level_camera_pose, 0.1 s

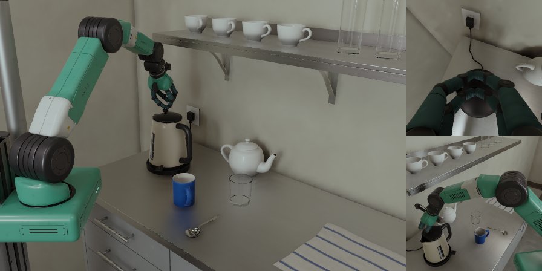R -139 468 1606, 18 88 44, 93 0 -37, 0, tips 18 -6 146, 18 6 146, -18 7 146, -18 -5 146. Camera 736, 0 35 94, 100 -1 0
R465617652518588544593500463000t500500500i500500500m500500500r500500500

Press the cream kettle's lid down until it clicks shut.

R465621651518588544593500463000t500502499i500496498m500497498r500503499
